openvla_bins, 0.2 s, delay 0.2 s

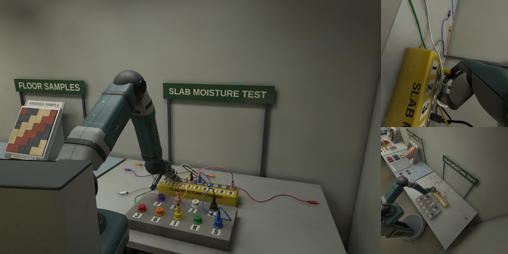R -62 239 1184, 67 52 53, -45 -28 85, 2, tips 17 35 107, 18 58 110, 6 45 62. Base. Camera 597, 0 -97 -25

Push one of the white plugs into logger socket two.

127 130 128 128 128 128 0 128 128 128 128 128 128 128 128 128 128 128 128
